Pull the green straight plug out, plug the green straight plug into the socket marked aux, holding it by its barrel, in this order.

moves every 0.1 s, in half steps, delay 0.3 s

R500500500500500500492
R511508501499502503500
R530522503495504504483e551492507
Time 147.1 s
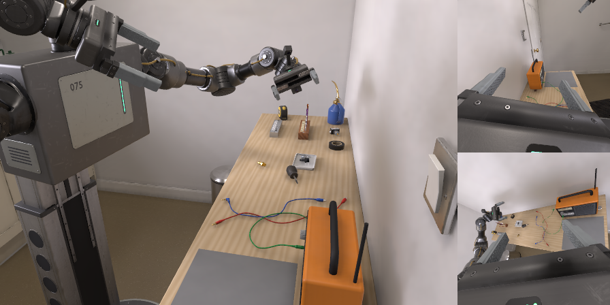C524 R466526411579550536515541410110e371486338 L546563507498507400408539505110e487576598

R554542506492506507500e583486517
R575560510490508509492
R580574512489508510500
R576582515489508510491
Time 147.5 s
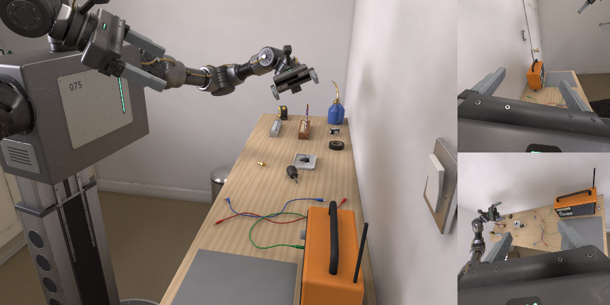C524 R469529411579552534513540409093e375485339 L546562507498507400408539505110e487576598

R569590513489510510500
R563592513488510508492e614498560
R561596514488510508500e611506563
R557596515489510510492e607516564
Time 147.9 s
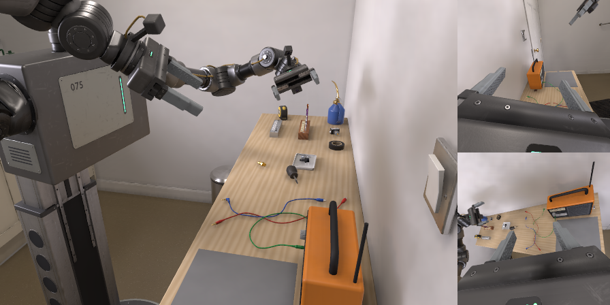C524 R487547414575561524504532405076e403482348 L546563507498507400408539505110e487576598

R554600516489510510500e604528563
R551600515489510510491e601536564
R549602514489508510500e597544565
R546602512489508510492
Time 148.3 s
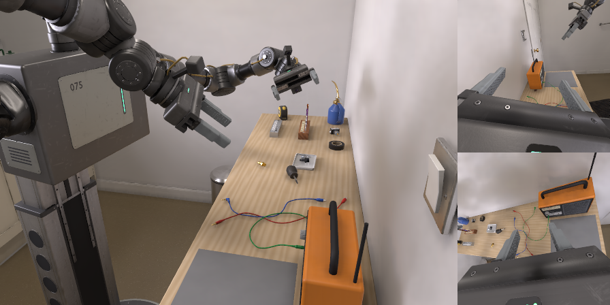C524 R498564417573567515496526403060e420484357 L546563507498507400408539505110e487576598

R544604511488510508500
R542604512488510508491
R541606510489510510500e572568565
R540606508489510510492e565570563
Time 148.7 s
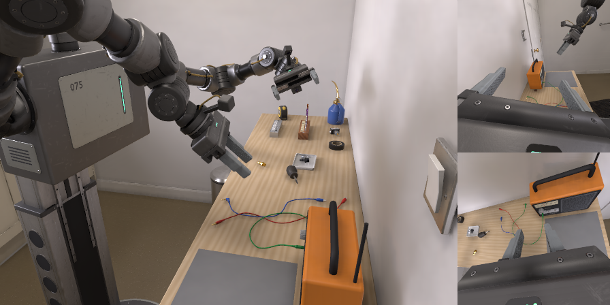C524 R508585419568573505489517402043e440492369 L546563507498507400408539505110e487576598

R539602504489508510500e557574559
R536596501489508510500e550586543
R528582497488508508500e538584526
R521562493492508507500e526574510
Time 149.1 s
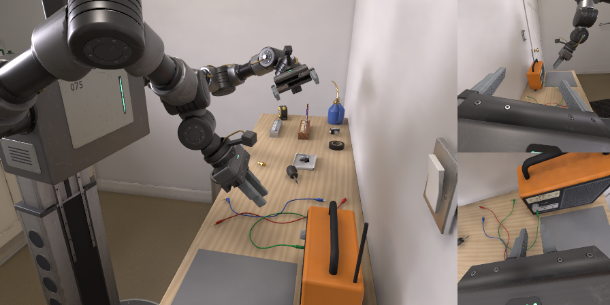C524 R517609422562578494481507402026e458510385 L546563507498507400408539505110e487576598

R515536495495504504500e515550499
R509516495e508534491
Re501514491
hold
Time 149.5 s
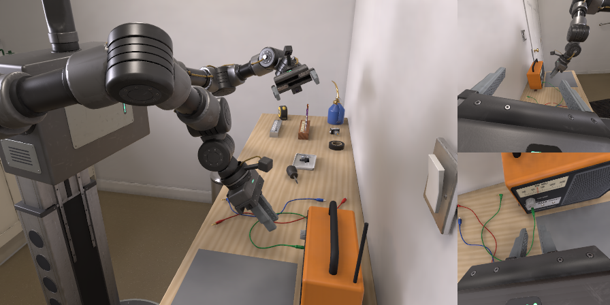C524 R522622421557581486476500403026e464525388 L546563507498507400408539505110e487576598

hold
hold
R502502499
R513510496
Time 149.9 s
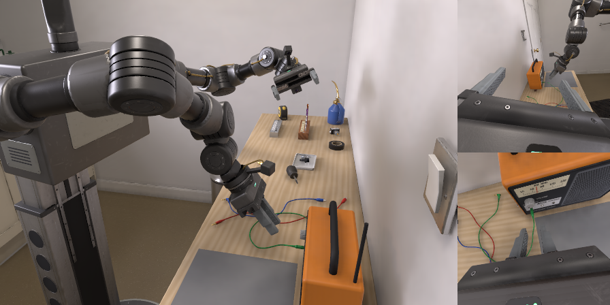C524 R522622421557581486476500403026e464526387 L546563507498507400408539505110e487576598

R529522493
R543534490
R549542488
R543540490e508552498
R534534493e506554494
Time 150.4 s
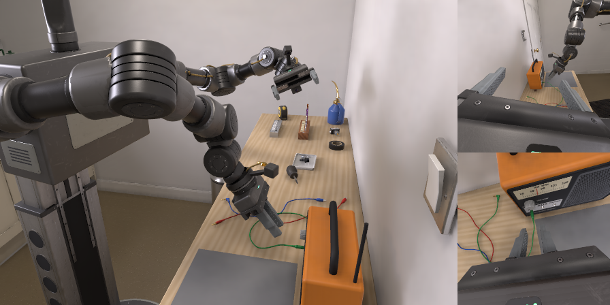C524 R526625420557581486476500403026e465531387 L546563507498507400408539505110e487576598

R523526495e505542496
R515518495
R506508498
hold
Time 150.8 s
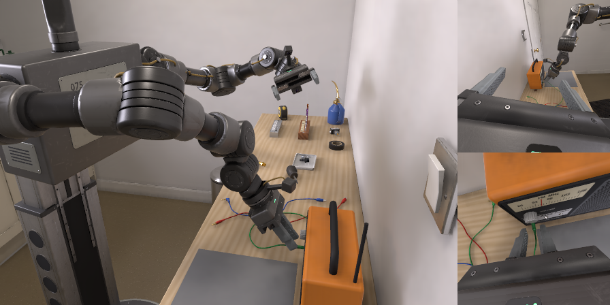C524 R535633418557581486476500403026e467541386 L546563507498507400408539505110e487576598

hold
R500500500500500500474
hold
hold
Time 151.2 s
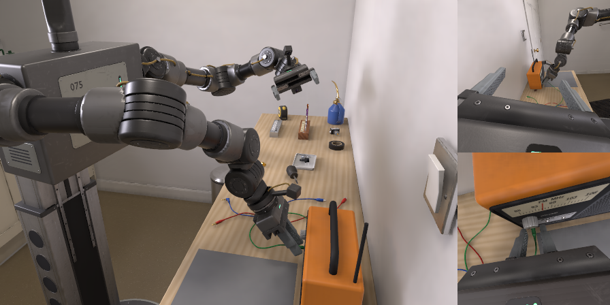C524 R536635417557581486476500403026e467542386 L546563507498507400408539505110e487576598

hold
hold
hold
hold
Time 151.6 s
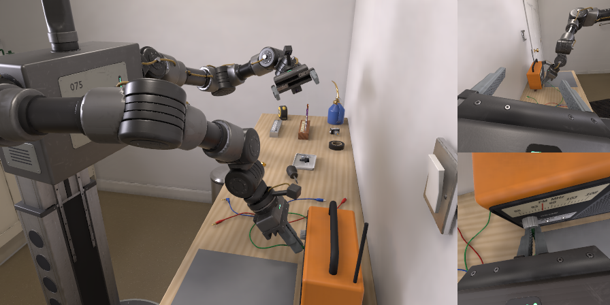C524 R536635417557581486476500403006e467542387 L546563507498507400408539505110e487576598

hold
R496498501
R490498501
R484498503501502502500
R478498505
R475498506
R475500506500498500500
R479500500
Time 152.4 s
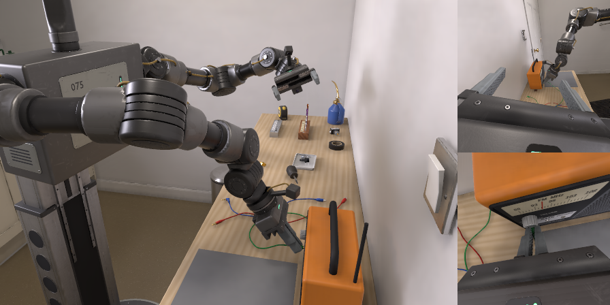C524 R535635418557581486475500403006e467541386 L546563507498507400408539505110e487576598

R484502495
R487500485
R486500477
R490500470
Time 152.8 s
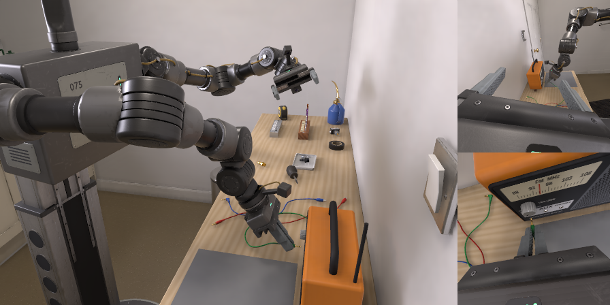C524 R531635419557581486476500403006e466541385 L546563507498507400408539505110e487576598

R496500470
R503500478
R508500487
R508500493
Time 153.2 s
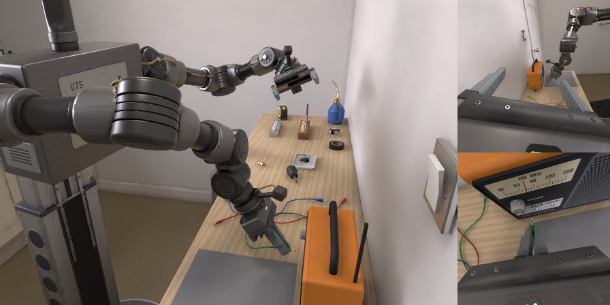C524 R528635415557581486476500403006e465540381 L546563507498507400408539505110e487576598

R508500498
hold
hold
hold
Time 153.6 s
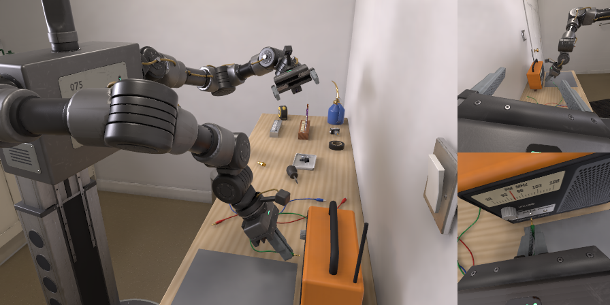C524 R529635411557581486476500403006e464540379 L546563507498507400408539505110e487576598

R502500499
R506500498
R508500498
R510500497
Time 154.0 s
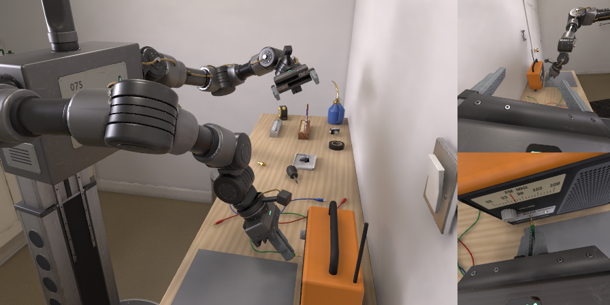C524 R530635411557581486476500403006e464540379 L546563507498507400408539505110e487576598

R511498496
R516498497
R520500496
R523500495
